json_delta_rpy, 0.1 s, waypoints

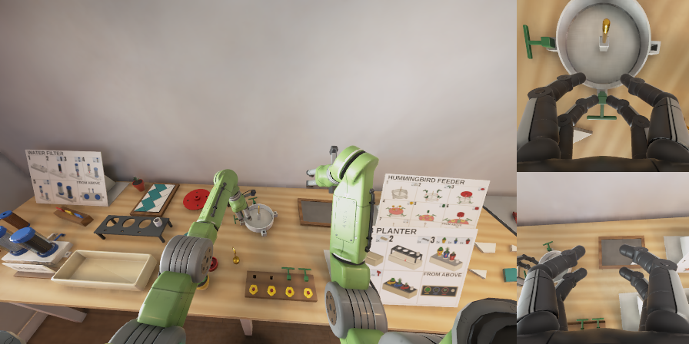R 570 -258 333, 64 -9 -77, -14 -99 1, 46, tips 18 -31 147, 18 30 147, -18 32 146, -18 -33 146. L 624 35 70, 5 -25 -97, -97 -23 1, 46, tips 18 31 147, 18 -31 147, -18 -13 147, -18 13 147. Base. Camera 119 -5 766, 76 -4 -65, -5 -100 0

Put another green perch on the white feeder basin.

{"right": {"position": {"x": 0.1, "y": -0.6, "z": -0.6}, "rotation": {"roll": 0.3, "pitch": 0.1, "yaw": 0.4}, "thumb": {"thumb_x": 0.0, "thumb_y": -0.2, "thumb_z": 0.0}, "index": {"index_x": 0.0, "index_y": -0.3, "index_z": 0.1}, "middle": {"middle_x": 0.0, "middle_y": -0.2, "middle_z": -0.1}, "ring": {"ring_x": 0.0, "ring_y": 0.1, "ring_z": -0.1}}, "left": {"position": {"x": -0.6, "y": 1.7, "z": -4.8}, "rotation": {"roll": 0.0, "pitch": -0.1, "yaw": 0.0}, "grip": 0.36, "thumb": {"thumb_x": 0.0, "thumb_y": -0.1, "thumb_z": 0.0}, "index": {"index_x": 0.0, "index_y": 0.2, "index_z": 0.0}, "middle": {"middle_x": 0.0, "middle_y": 11.3, "middle_z": -4.1}, "ring": {"ring_x": 0.0, "ring_y": -11.2, "ring_z": -4.1}}, "base": {"forward": 0.5, "left": 0.2, "turn_left": 0.0}}
